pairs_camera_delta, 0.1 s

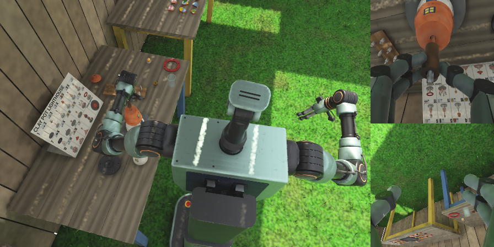R 616 -62 1298, -24 19 95, -81 50 -30, 84, tips 0 -51 145, 12 50 147, -12 49 146. L -312 -120 1385, -21 36 91, -48 77 -41, 13, tips 0 15 145, 12 -15 146, -12 -15 146. Base. Camera 1444, 0 -50 -87

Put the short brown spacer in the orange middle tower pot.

R: position x=+0 y=+0 z=+0 rotation rx=+0.0 ry=-0.1 rz=+0.0 grip=+1 thumb thumb_x=+0 thumb_y=+0 thumb_z=+0 index index_x=+0 index_y=+0 index_z=+0 middle middle_x=+0 middle_y=+1 middle_z=+0 | L: position x=+0 y=+15 z=+26 rotation rx=+0.2 ry=-0.1 rz=+0.1 grip=-13 thumb thumb_x=+0 thumb_y=-9 thumb_z=-3 index index_x=+0 index_y=+7 index_z=-2 middle middle_x=+0 middle_y=+6 middle_z=-2 | base forward=+0 left=+0 turn_left=+0.0
